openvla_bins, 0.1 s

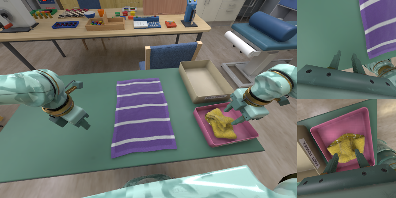R 357 74 471, -1 59 81, 9 80 -59, 52. L -256 97 423, -1 59 80, 90 36 -25, 34. Base. Head -9 53. Camera 1309, 0 -60 -80

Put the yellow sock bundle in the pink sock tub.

115 125 125 127 128 128 120 135 131 128 127 136 139 79 128 128 128 128 128
